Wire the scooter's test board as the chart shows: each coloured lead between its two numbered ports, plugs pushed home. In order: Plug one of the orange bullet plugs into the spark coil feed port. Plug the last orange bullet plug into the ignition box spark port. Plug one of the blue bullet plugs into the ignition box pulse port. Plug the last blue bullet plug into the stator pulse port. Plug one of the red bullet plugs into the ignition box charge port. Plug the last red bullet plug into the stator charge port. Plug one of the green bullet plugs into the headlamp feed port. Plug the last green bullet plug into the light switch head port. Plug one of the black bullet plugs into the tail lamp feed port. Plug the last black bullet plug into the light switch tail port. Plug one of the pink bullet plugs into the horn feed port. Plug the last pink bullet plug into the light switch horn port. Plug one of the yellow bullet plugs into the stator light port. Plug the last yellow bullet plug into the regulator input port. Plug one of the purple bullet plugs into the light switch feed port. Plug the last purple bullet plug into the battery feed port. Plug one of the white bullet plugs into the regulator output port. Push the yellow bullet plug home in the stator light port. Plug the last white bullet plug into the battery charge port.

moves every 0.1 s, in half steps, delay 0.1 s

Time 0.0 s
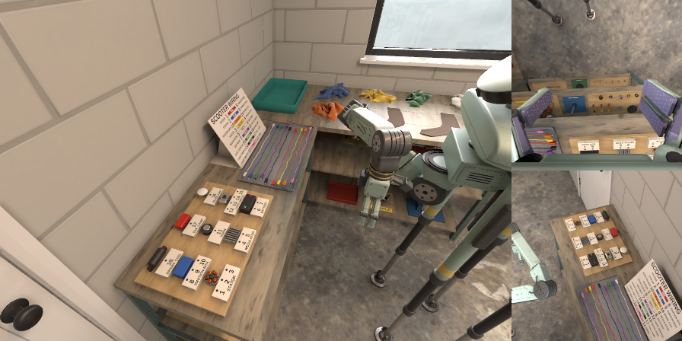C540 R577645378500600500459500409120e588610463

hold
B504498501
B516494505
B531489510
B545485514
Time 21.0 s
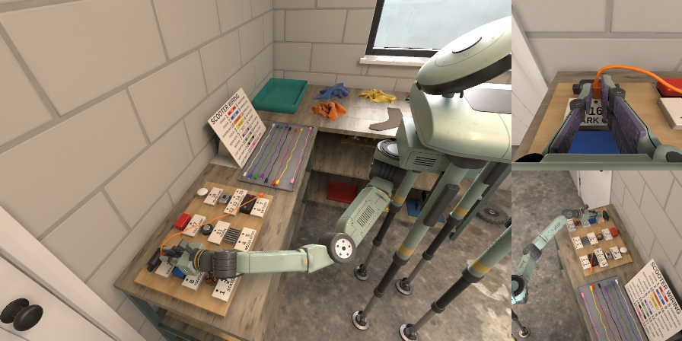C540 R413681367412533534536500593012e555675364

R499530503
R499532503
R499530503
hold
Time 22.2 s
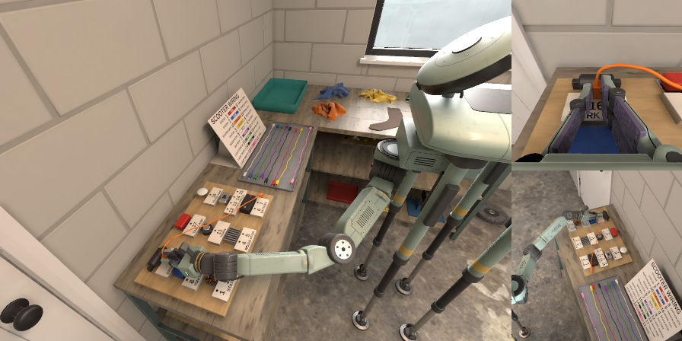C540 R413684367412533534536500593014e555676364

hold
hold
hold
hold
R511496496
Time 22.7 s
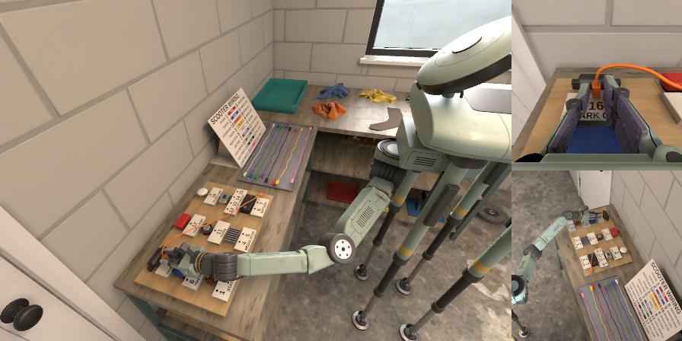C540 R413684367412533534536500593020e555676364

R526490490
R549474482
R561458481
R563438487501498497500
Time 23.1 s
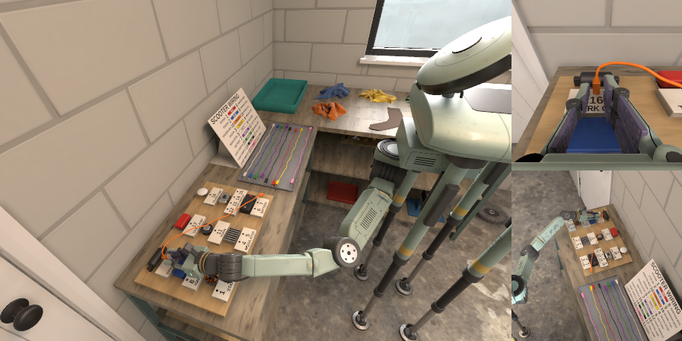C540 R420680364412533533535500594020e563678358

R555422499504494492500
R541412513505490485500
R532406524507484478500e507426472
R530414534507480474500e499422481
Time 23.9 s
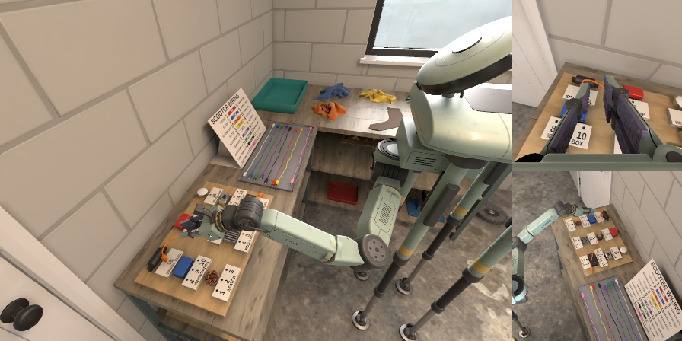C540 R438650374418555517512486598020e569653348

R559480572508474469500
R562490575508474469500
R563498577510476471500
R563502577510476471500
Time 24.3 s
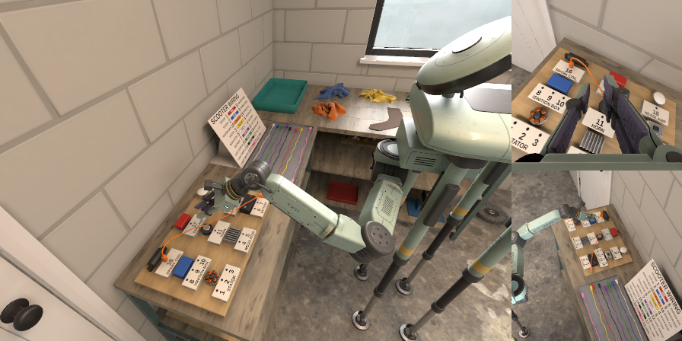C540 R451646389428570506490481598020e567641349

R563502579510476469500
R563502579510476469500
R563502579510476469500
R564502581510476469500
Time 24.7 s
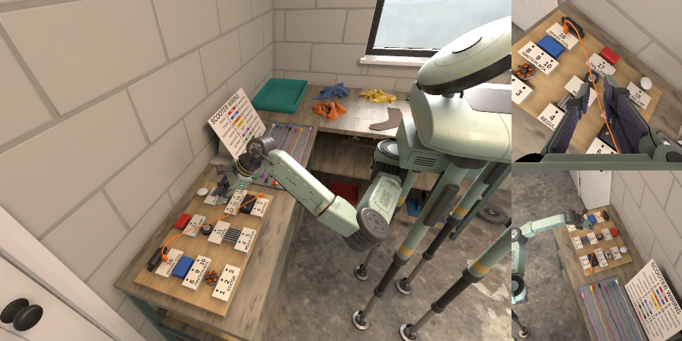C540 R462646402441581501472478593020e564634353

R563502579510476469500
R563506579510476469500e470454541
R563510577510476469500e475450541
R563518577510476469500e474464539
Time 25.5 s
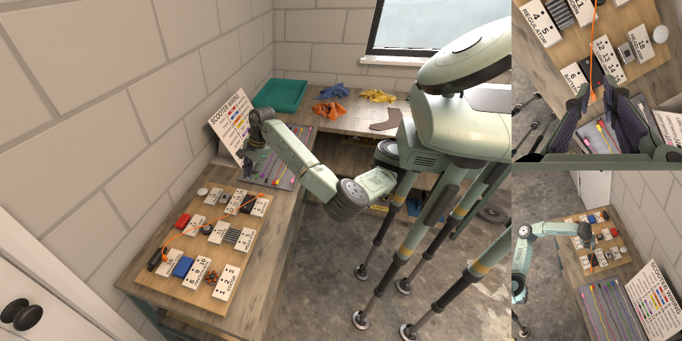C540 R488654434482598498432489572020e551621368

R531574538507478474500
R522572526507482478500
R515562518505488485500
R509542512
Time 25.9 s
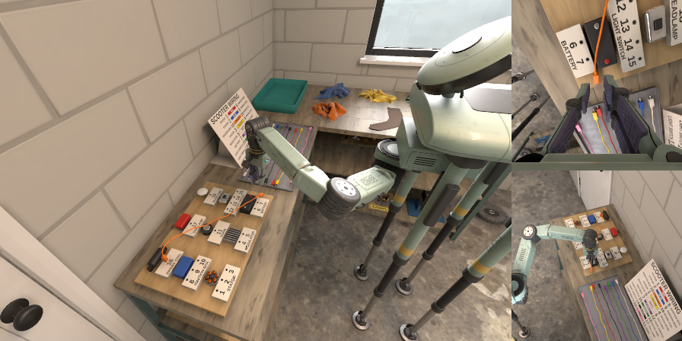C540 R494669442500600501421499562020e548626370

R505524507501498497500
R501512504
hold
R500500500
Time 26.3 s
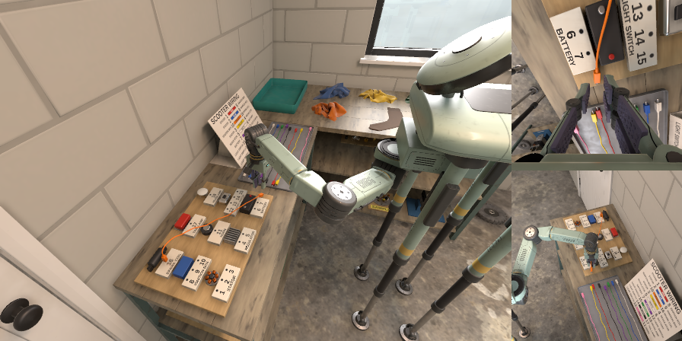C540 R495673443502600502420500560020e547627370

hold
R500502500
R500512500503500497500
R500526500506498493500
R498540501507498491500
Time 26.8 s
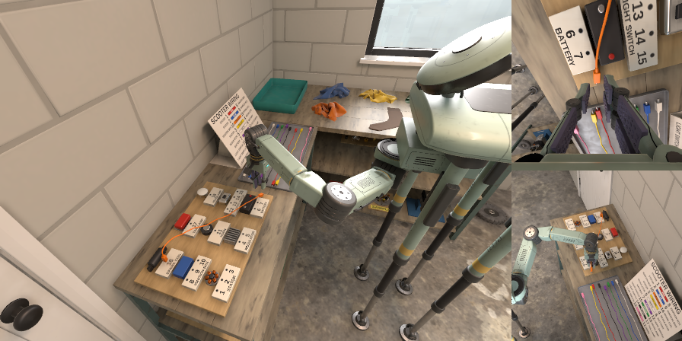C540 R495674443502600503420500560020e547628370

R497546499507498489500
R497542497
R495530493
R496520495
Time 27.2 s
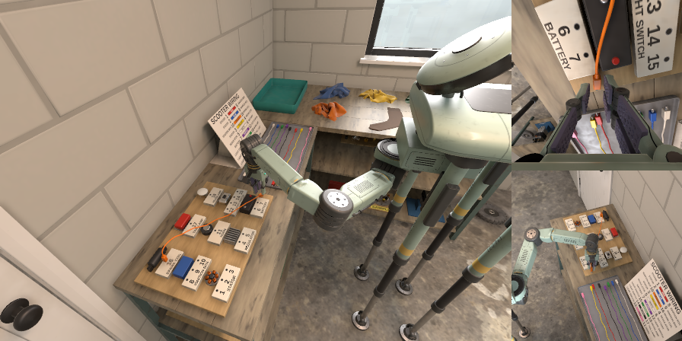C540 R495683443509599507420503559020e546634369

R498512494
R499508496
hold
R499502496500498500500
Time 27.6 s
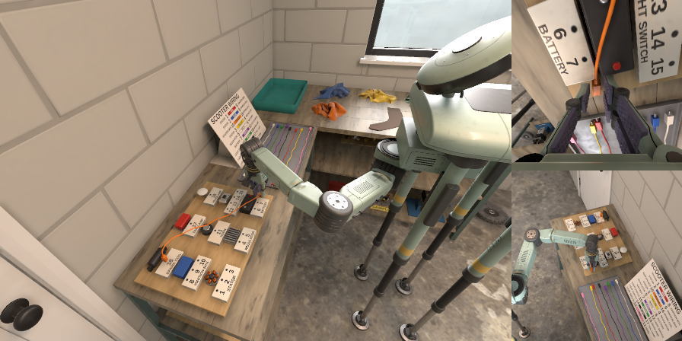C540 R494685442508599507420502560020e547635369

R499502496500498500486
hold
hold
hold
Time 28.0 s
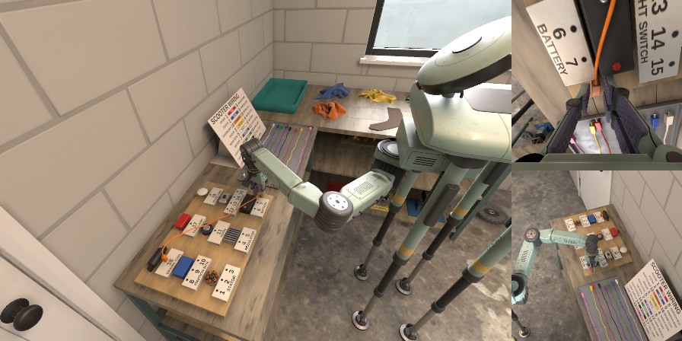C540 R494686443508599508420502560016e547635369

hold
hold
hold
hold
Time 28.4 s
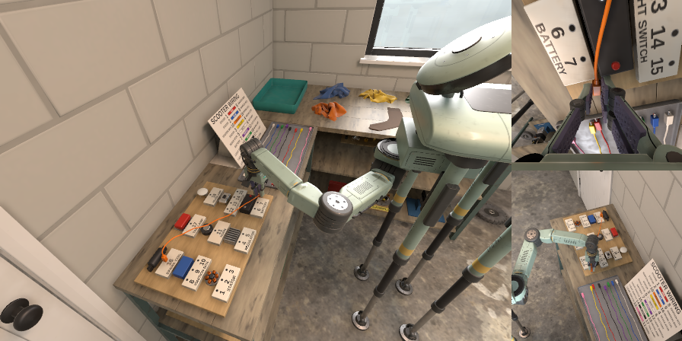C540 R494686443508599508420502560012e547636368

R496486489498500501500
R492470484497502503500
R483446472495508510500
R474428458496514517500
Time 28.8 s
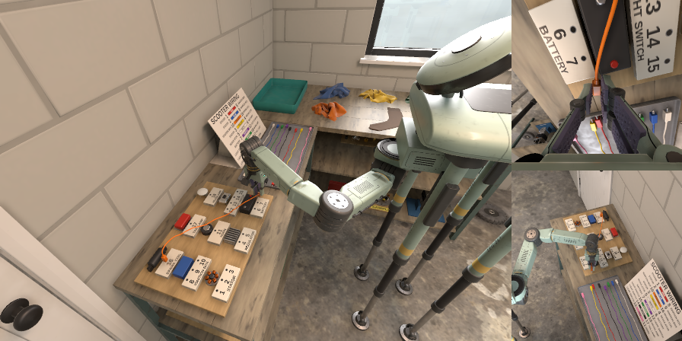C540 R493681440506600506422501562012e547633368

R470422454495520521500
R469426450492524524500
R468432443493528526500e530476476
R466434438493528528500e534484470
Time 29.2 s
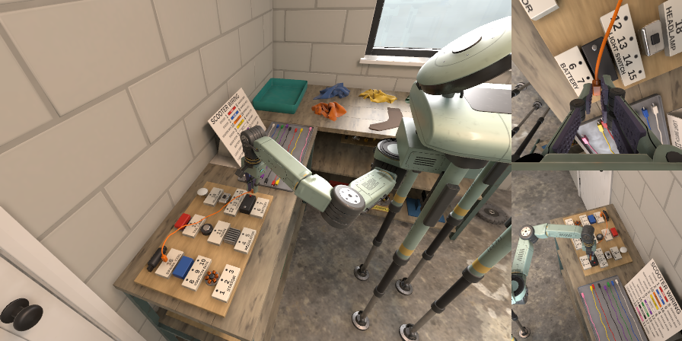C540 R487667431492600503431493572012e551626366

R465438434493528528500
R462440433491528529500
R464446432493528528500
R463448428493528528500
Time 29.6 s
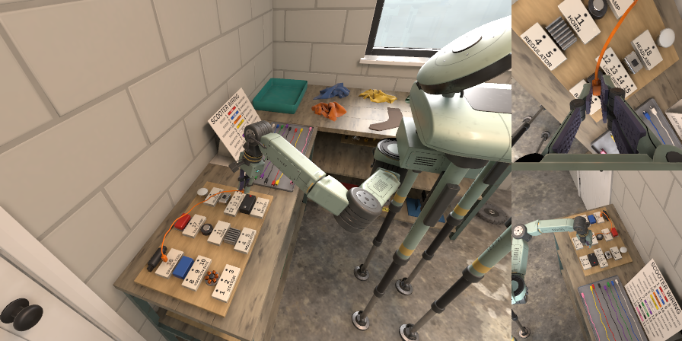C540 R479653416471596502453484587012e561623358

R461456425493528528500
R459462424493526528500
R457470418493528528500
R456476416493528528500
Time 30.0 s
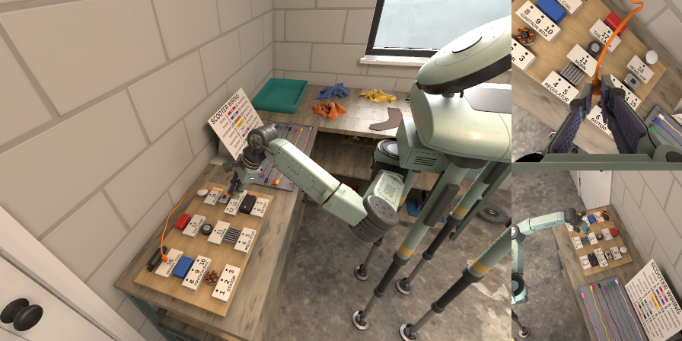C540 R471644400454589505474481595012e568626351

R456484416493528528500
R455490414491528529500
R456498410493528528500
R457506413493526528500
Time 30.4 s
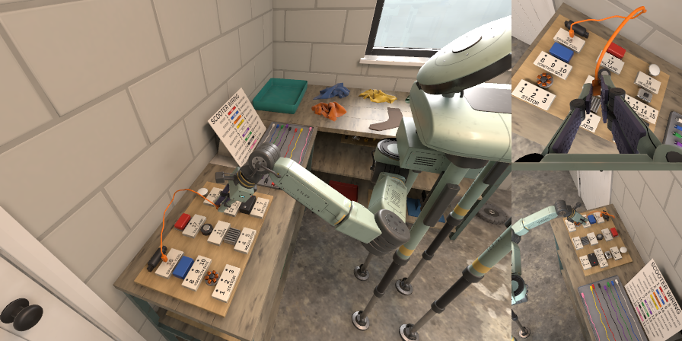C540 R463642385441580511495483598012e573632347

R455520414494526530500
R458534422494528530500
R467552433493528528500
R473570446493528528500
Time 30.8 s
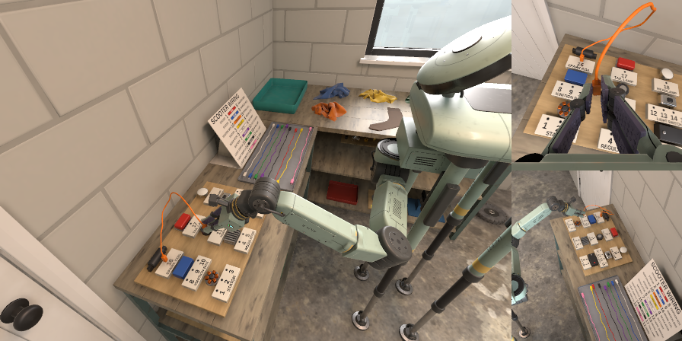C540 R454647367429568521517488598012e577644343

R481584466493526528500
R485594482493524526500
R480592497494520519500
R473582508497514514500
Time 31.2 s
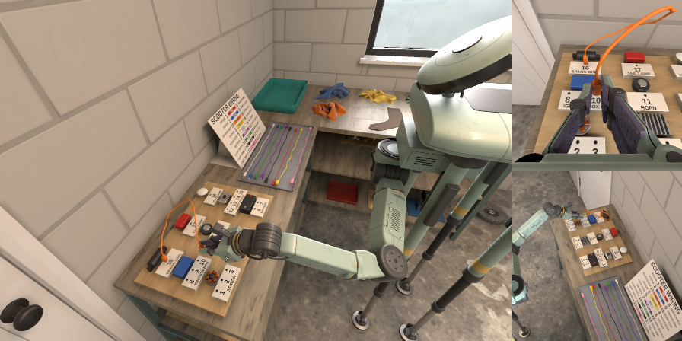C540 R450665361423555531536498593012e581664343

R463566516
R462546518499502503500
R468524516
R478510510
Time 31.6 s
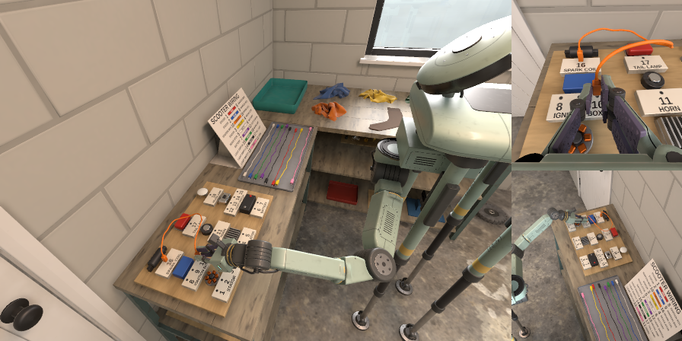C540 R443677364422552535541500591012e577673347

hold
R496500501
hold
hold
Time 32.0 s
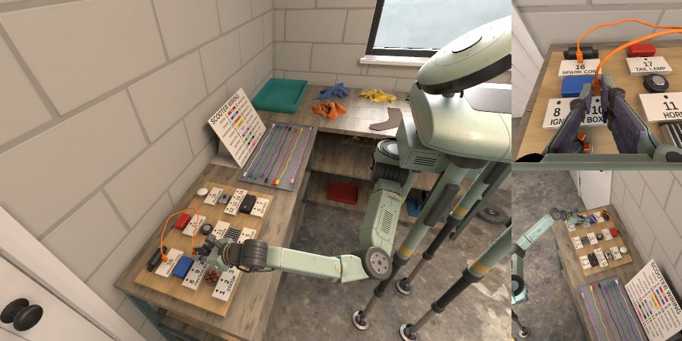C540 R441677365422552535541501591012e575673348

hold
hold
hold
hold
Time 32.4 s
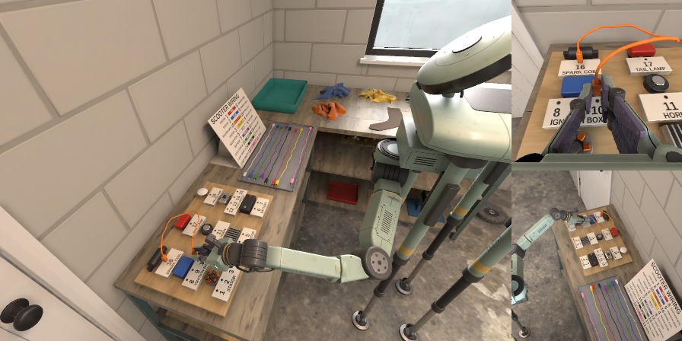C540 R441677365422552535541500591012e575673348

R504510500501500502500
R506520500
R506528500501500502500
R502528499
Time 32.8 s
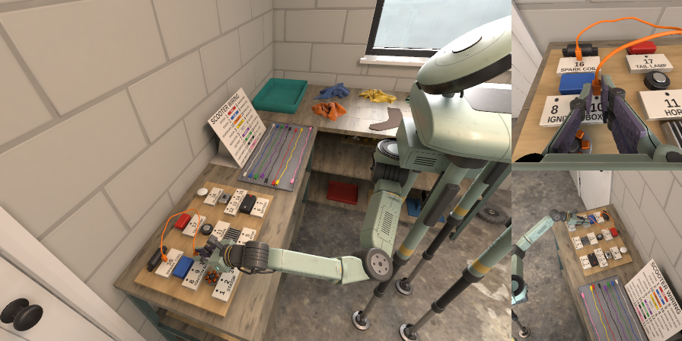C540 R442681365421551535541501591012e577675348

R501530502
R499532503
R499530503
R498524501
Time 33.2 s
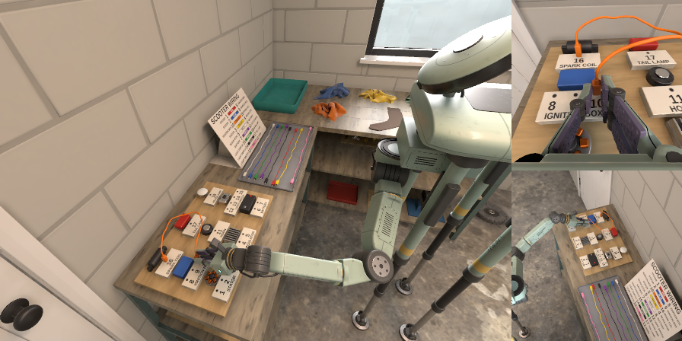C540 R442683365420549535541501591012e578678348

R498510501
R499500503
R499498503
hold
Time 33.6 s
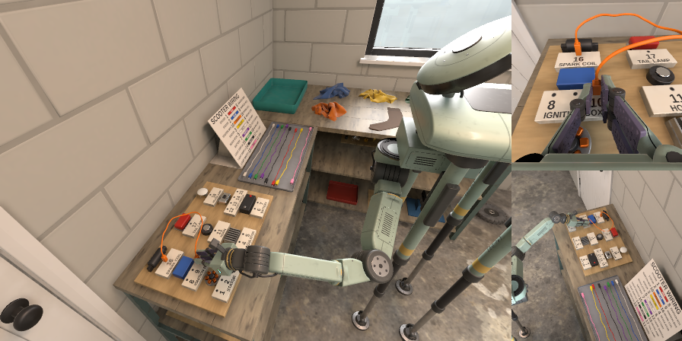C540 R442683365421551535541501591012e577677348

hold
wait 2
R499496503
hold
hold
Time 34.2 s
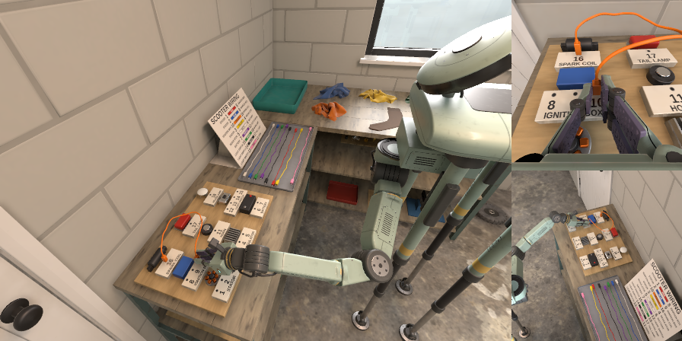C540 R442683365421551535541501591012e577677348

R499498503501500502510
R501498502501500502508
hold
hold
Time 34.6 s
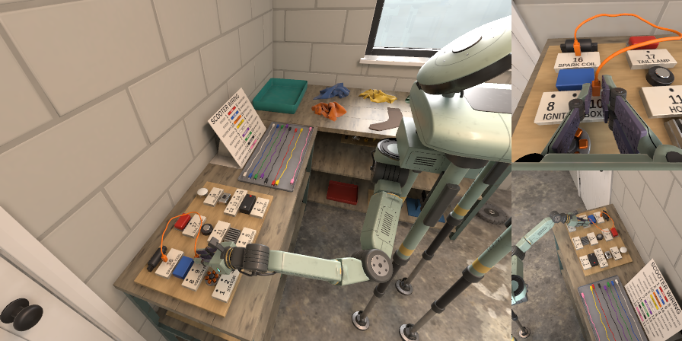C540 R442683366421551535541501591017e577677348

R499500498
R497498499
R494496502
R491490505
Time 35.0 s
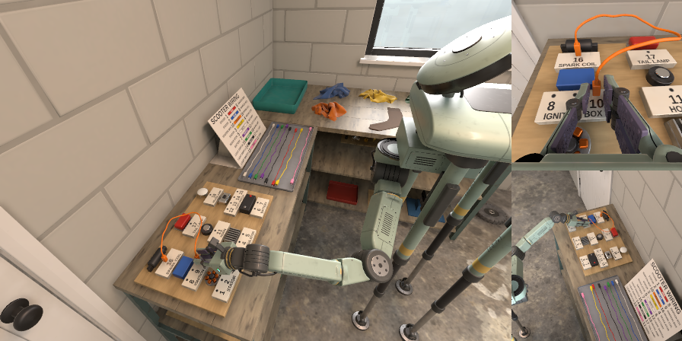C540 R442683365421551535541501591020e577677348

R493490503
R496494501
hold
R498500501500500500487
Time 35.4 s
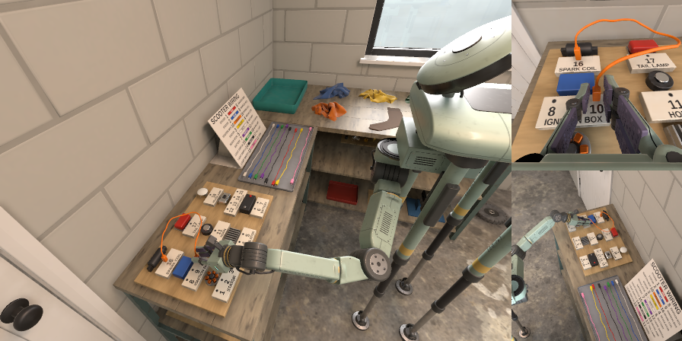C540 R440681366421551535541501591020e575675349

hold
hold
hold
hold
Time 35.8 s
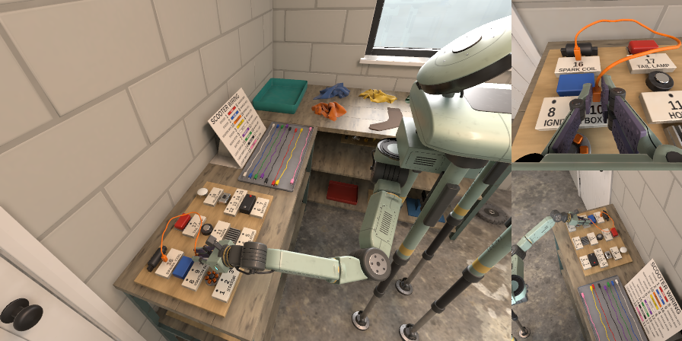C540 R440681366421551535541501591013e575675349

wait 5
R501500497
hold
hold
R501506497
R499510498502500499500
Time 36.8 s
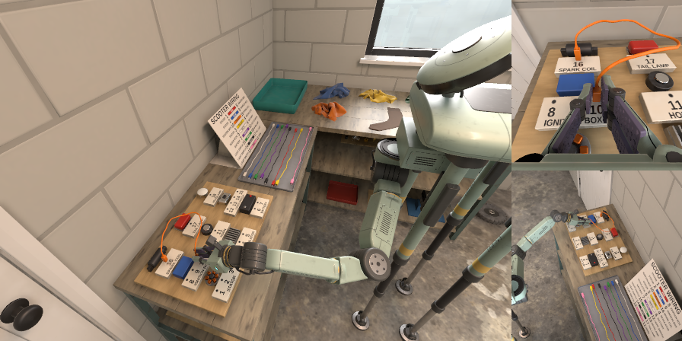C540 R440681366421550535541501591012e575676349

R500516500504500499500
R498518501
R498518501501500497500
R498514501
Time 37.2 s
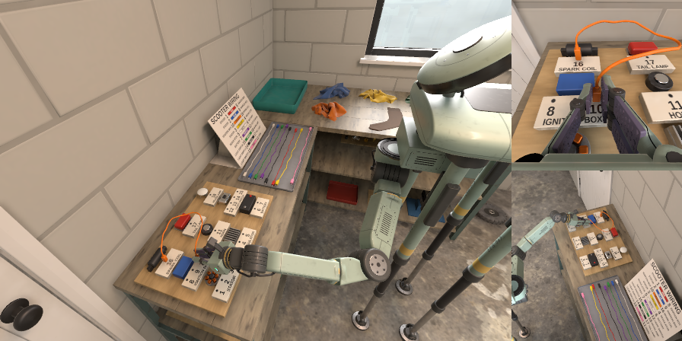C540 R440682366421549536541499591012e576677349

R498506501
R498498501
R498496501
hold
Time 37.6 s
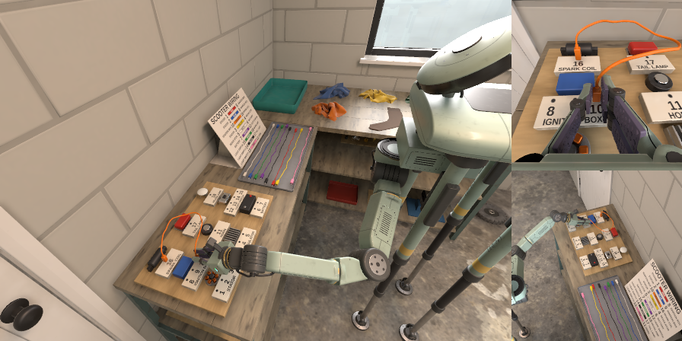C540 R440682366421550536541498591012e575676349

hold
hold
R500498500500500500510
R500500500500500500508
hold
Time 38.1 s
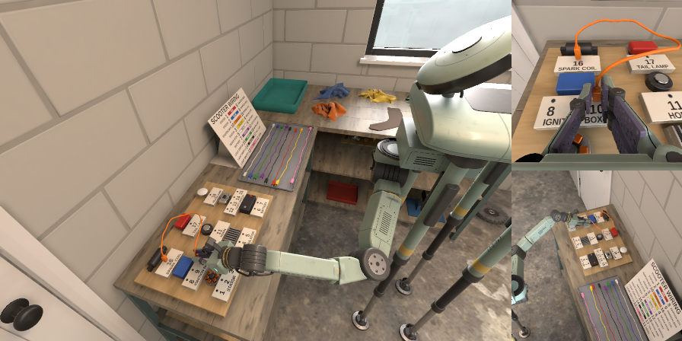C540 R440681366422550536541498591016e575675349

hold
R500502500
hold
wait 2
R511494496
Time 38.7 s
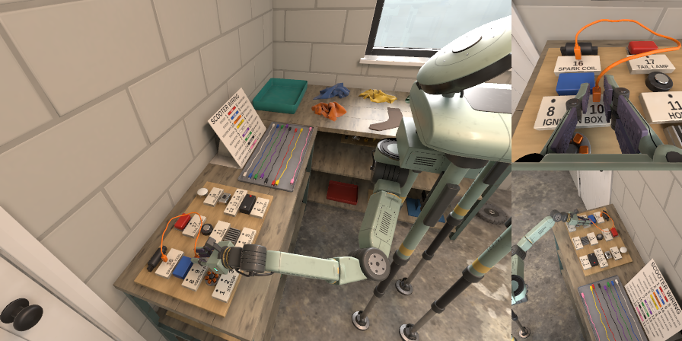C540 R440682366422550536541498591020e575676349

R526482488
R544462481
R555444482
R555424492496504500500
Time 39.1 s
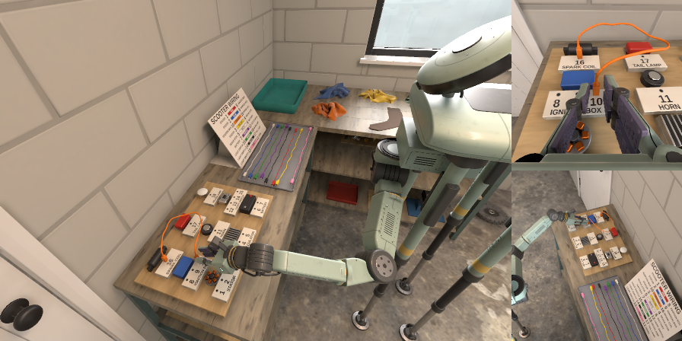C540 R448675363421550536541498591020e581674345

R544410509492508496500
R528406530485514493500
R519406546478520491500
R518422566474524488500
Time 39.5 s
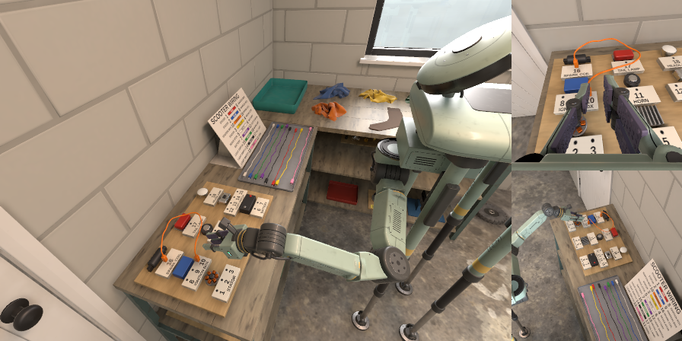C540 R455656368427557537549506587020e581661342

R520438578472526487500
R523456590472526487500
R524472598472526487500e463446520
R526486604470528488500e460454524
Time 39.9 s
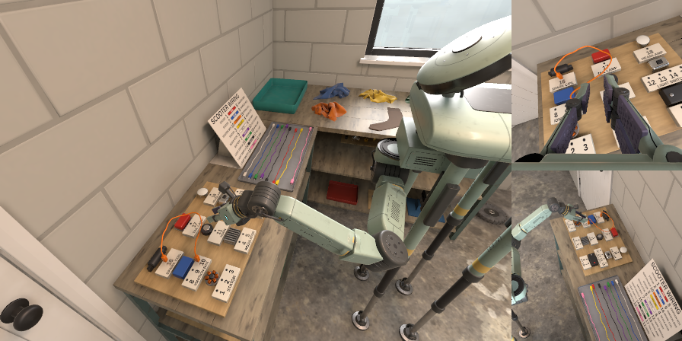C540 R460646385439570536564517575020e574646345

R526494604470528488500e462454525
R526494605472526489500
R528504605472526487500
R526504604472526487500
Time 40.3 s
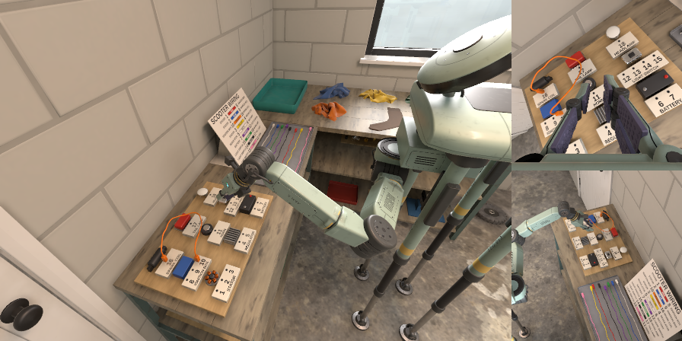C540 R464645404450581532577524559020e568639349

R526500605470526488500
R526500604472526487500
R526500604472526487500
R525502602472524487500
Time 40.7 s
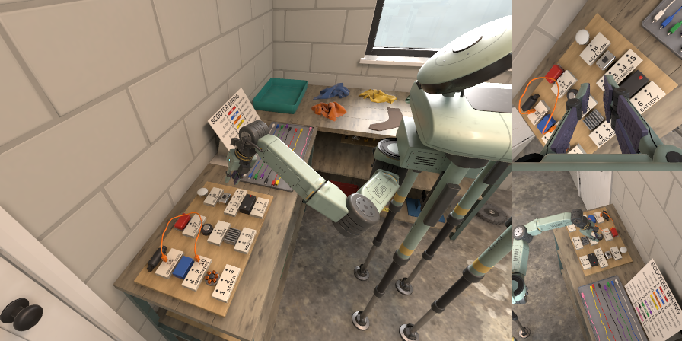C540 R470646428465591520590527535020e555626362

R528500603472526489500
R529500607470526488500
R526504604470526488500
R526510604472526487500
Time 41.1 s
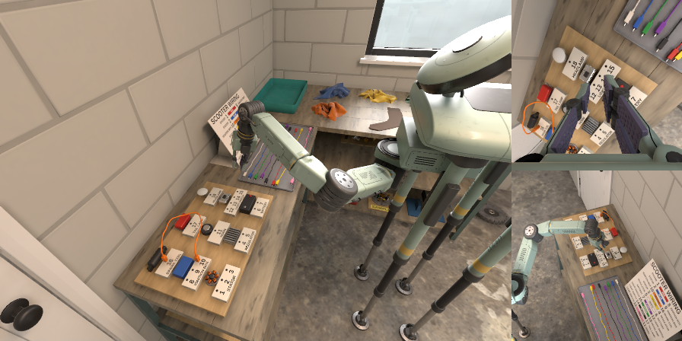C540 R475646447474596508596525516020e547618374

R524518600472526489500
R525530595472526489500
R522544588472526489500
R520560578472526489500
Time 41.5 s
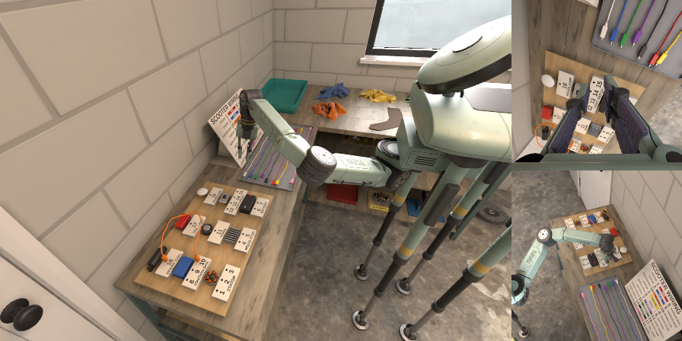C540 R480651467483598492598517493020e538613395

R517574568471524490500
R515582556472524489500
R513584546475522490500
R508574533482518492500
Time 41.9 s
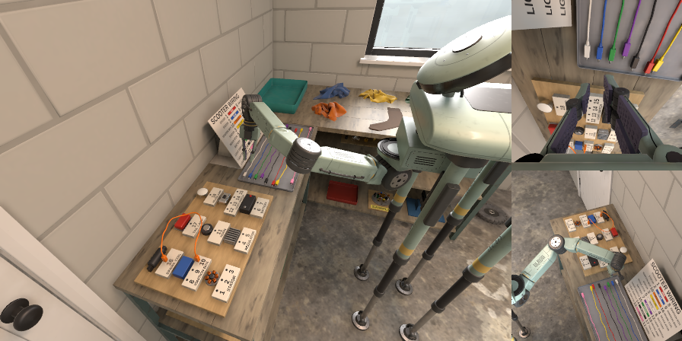C540 R483666480488596475596505474020e532617414

R507564525487512494500
R504544516493506498500
R503526509
R502510506
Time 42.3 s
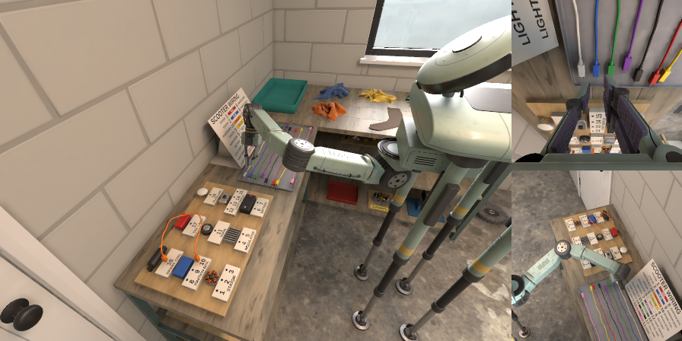C540 R485678485489594467594499466020e529623423

hold
hold
hold
R499512498
R499526498502500499500
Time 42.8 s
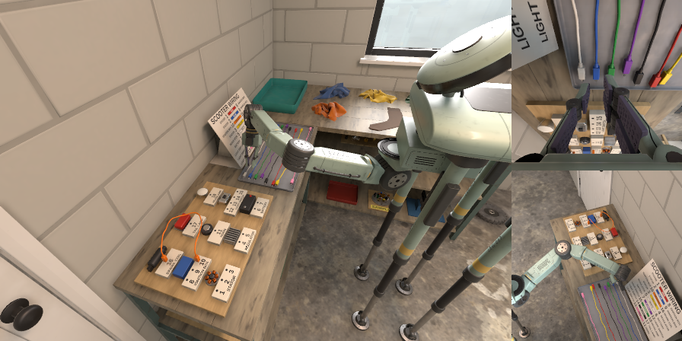C540 R485679486489594468594500466020e529624423

R499542498
R497548499
R499542498
R500532500
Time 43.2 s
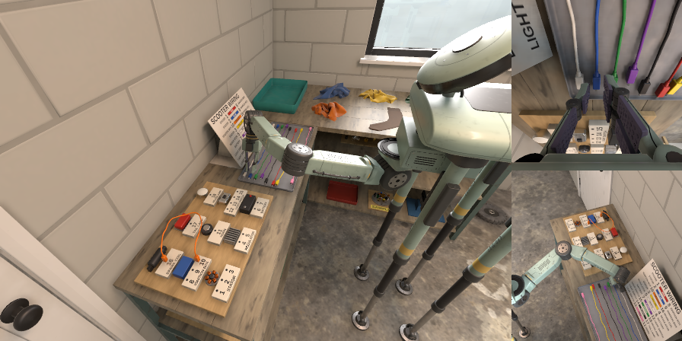C540 R484688485489594468594499466020e528628422

R500520500
R500512500
R500506500
hold
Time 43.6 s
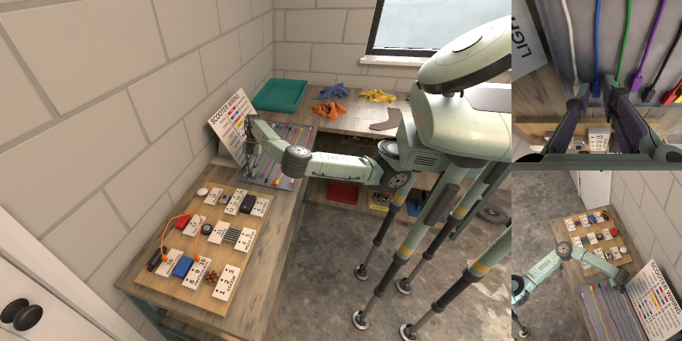C540 R485691485489594468594500466020e528629422

hold
R500500500500500500487
hold
hold
hold
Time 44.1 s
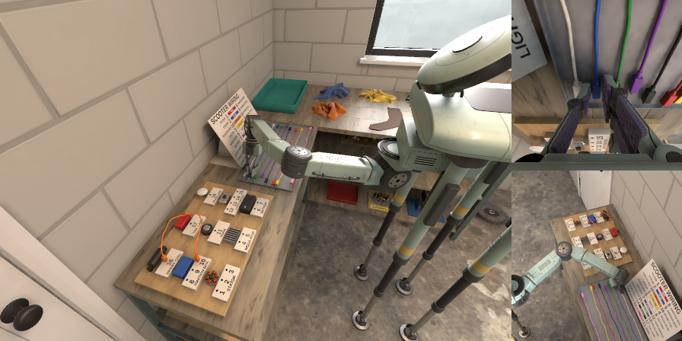C540 R485691485489594468594500466013e528629422

hold
hold
hold
hold
R499484498503500501500e501502491
